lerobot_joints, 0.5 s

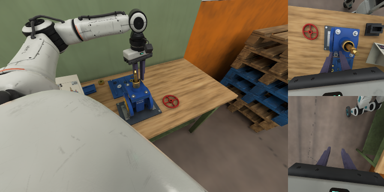R joints -8 125 0 72 125 -92 9, 382 -588 1128, 0 0 -100, 40 92 0, 45. L joints 103 65 -95 104 97 -96 117, 437 343 992, -1 1 -100, -98 21 1, 26. Torso joints 364. Base. Head 40 49. Camera 130 50 1331, 50 43 -75, 64 -76 0
{"right_j1.pos": -8.3, "right_j2.pos": 124.8, "right_j3.pos": 0.5, "right_j4.pos": 71.6, "right_j5.pos": 125.4, "right_j6.pos": -92.4, "right_j7.pos": 8.9, "right_grip.pos": 35, "left_j1.pos": 102.9, "left_j2.pos": 65.3, "left_j3.pos": -94.9, "left_j4.pos": 104.2, "left_j5.pos": 96.9, "left_j6.pos": -95.8, "left_j7.pos": 116.9, "left_grip.pos": 20, "t1.pos": 364.2, "forward.pos": 0.0, "left.pos": 0.0, "turn_left.pos": 0.0, "pan.pos": 40.1, "tilt.pos": 48.7}

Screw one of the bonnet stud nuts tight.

{"right_j1.pos": -8.3, "right_j2.pos": 124.8, "right_j3.pos": 0.5, "right_j4.pos": 71.6, "right_j5.pos": 125.4, "right_j6.pos": -92.4, "right_j7.pos": 8.9, "right_grip.pos": 35, "left_j1.pos": 102.1, "left_j2.pos": 65.3, "left_j3.pos": -94.0, "left_j4.pos": 104.0, "left_j5.pos": 96.9, "left_j6.pos": -96.1, "left_j7.pos": 144.1, "left_grip.pos": 20, "t1.pos": 364.1, "forward.pos": 0.0, "left.pos": 0.0, "turn_left.pos": 0.0, "pan.pos": 40.1, "tilt.pos": 48.7}
